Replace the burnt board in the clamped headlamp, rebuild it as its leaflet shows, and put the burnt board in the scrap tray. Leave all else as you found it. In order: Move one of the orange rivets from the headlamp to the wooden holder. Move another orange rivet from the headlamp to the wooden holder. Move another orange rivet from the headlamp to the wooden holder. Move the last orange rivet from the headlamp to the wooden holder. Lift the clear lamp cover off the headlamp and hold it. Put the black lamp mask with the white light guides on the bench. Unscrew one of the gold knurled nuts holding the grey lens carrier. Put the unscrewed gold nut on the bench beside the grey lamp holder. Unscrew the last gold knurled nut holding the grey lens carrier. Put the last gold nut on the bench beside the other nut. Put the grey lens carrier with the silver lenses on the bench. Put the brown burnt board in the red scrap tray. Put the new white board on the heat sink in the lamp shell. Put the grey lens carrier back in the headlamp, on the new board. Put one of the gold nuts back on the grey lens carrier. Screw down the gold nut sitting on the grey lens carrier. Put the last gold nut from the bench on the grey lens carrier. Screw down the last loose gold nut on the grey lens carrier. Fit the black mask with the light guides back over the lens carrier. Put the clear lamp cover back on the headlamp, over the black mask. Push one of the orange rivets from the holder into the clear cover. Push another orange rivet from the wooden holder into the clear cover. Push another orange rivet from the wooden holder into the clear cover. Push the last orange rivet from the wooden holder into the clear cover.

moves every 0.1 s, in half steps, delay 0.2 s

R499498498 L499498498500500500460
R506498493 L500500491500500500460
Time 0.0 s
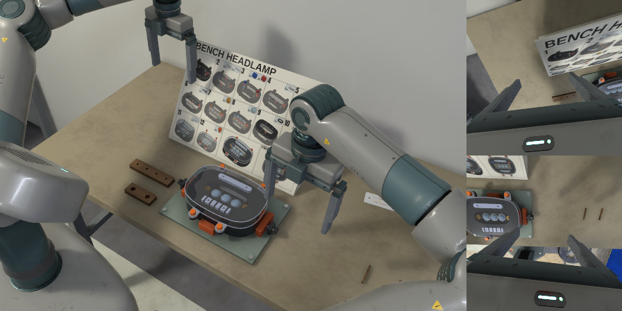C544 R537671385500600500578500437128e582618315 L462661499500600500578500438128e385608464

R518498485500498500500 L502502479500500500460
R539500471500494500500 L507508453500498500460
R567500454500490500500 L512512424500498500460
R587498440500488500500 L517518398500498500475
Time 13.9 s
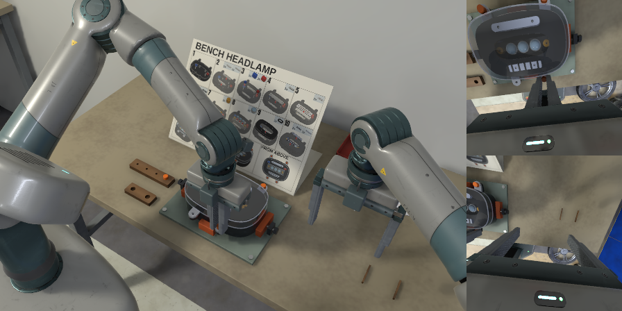C544 R559671370500600500584500446128e587625293 L496696392500600501585501447012e438595444

L473422528e441472511
L448442555e417484531
L426474582e396504552
L413496597e385522561
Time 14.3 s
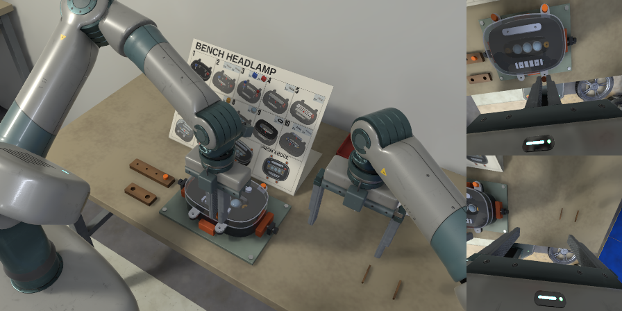C544 R559671370500600500584500446128e587625293 L495684393500600500585500447012e432591444

L407512604e379534562
L405516605e375540557
L405518605e372544552
L403518606e369546545
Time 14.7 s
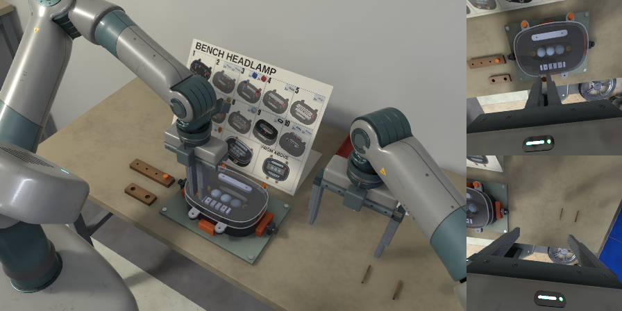C544 R559671370500600500584500446128e587625293 L483682408500600500585500447012e413593453

L404518608e370552538
L404520608e370552529
L407524604
L414534596
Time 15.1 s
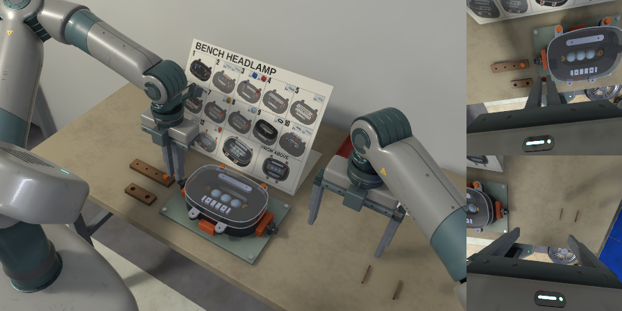C544 R559671370500600500584500446128e587625293 L467685425500600500585500447012e391600461

L436556571
L460576542
L482576517
L494560505
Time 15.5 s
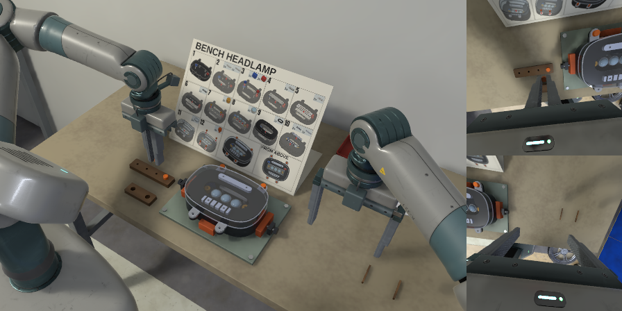C544 R559671370500600500584500446128e587625293 L453691441500600500585500447012e372610464

L498534501
hold
hold
hold
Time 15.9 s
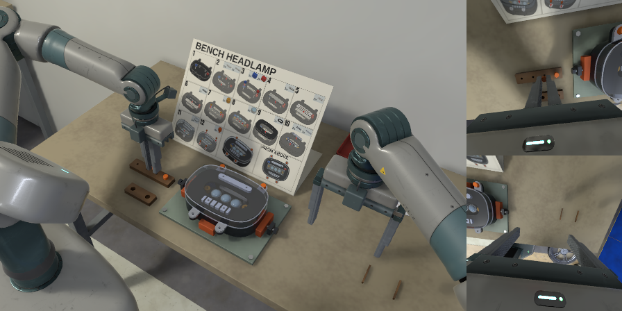C544 R559671370500600500584500446128e587625293 L451702444499600500585501447012e371617466

L499502498
L501504497499500498500
L501510497
L499514498e505504502
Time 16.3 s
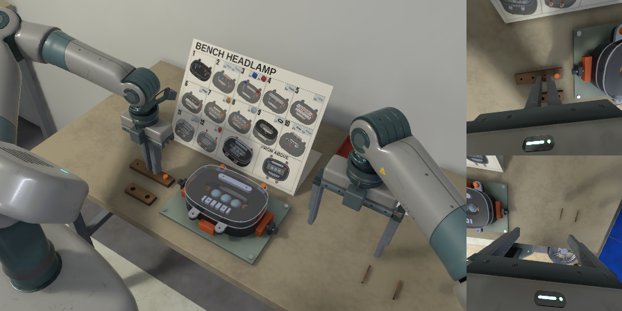C544 R559671370500600500584500446128e587625293 L451702444500600500585500447012e371617467

L497516499
L497512499
hold
hold
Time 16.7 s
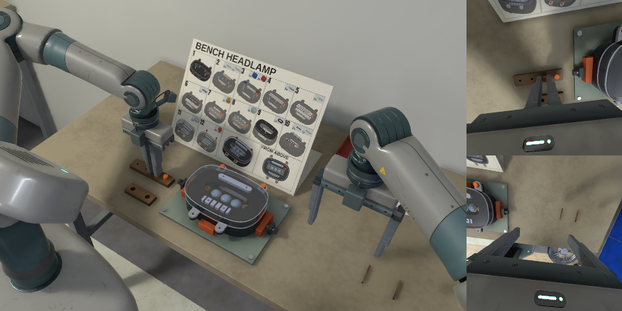C544 R559671370500600500584500446128e587625293 L451705444501600500585500447012e371618467

hold
L498500496
hold
hold
L497498499500500500511
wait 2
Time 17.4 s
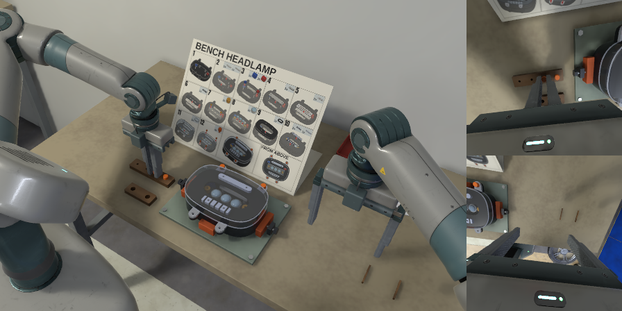C544 R559671370500600500584500446128e587625293 L451705444501600500585500447012e372618467

L499498498
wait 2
L499492498
L499480498
L502458499
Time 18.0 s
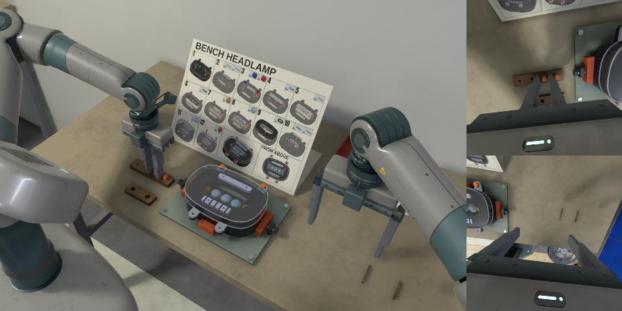C544 R559671370500600500584500446128e587625293 L451705444500600500585500447023e372618467

L505432498
L527422492
L562428482e567448487
L596446474
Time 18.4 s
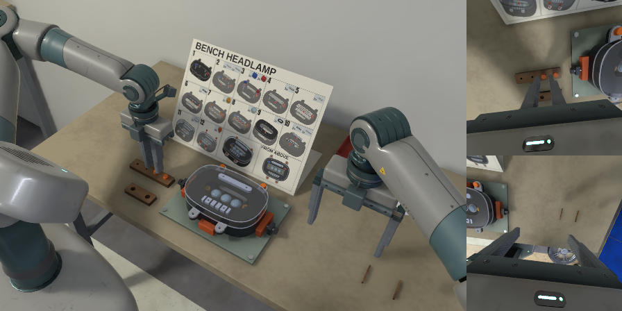C544 R559671370500600500584500446128e587625293 L452698444501600500585499447023e371616466

L619460467
L627468464
L630472462500500500500
L628474463e636476475
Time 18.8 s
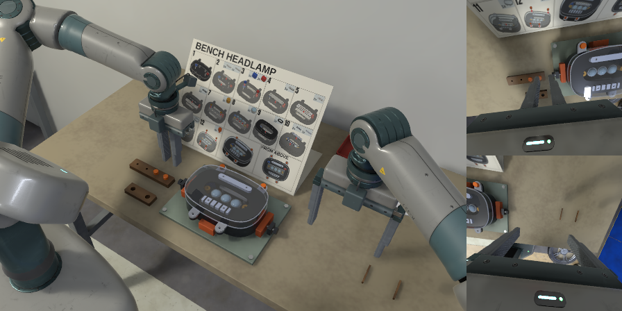C544 R559671370500600500584500446128e587625293 L467689440500600500585500447023e384608464

L630474462e633478470
L630474462e629484465
L630474462e628492461
L629474465e625498456
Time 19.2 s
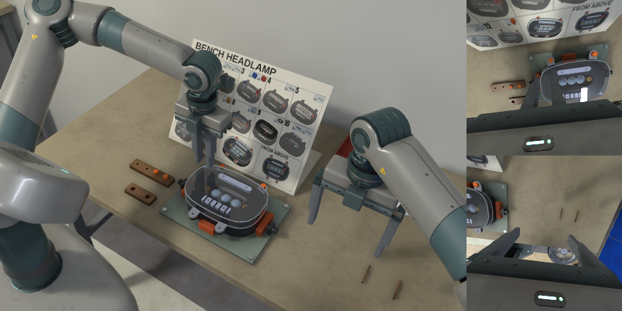C544 R559671370500600500584500446128e587625293 L486686435499600500585501447023e407603461

L629474465e621502451
L619482467e612506451
L603496470
L576516478
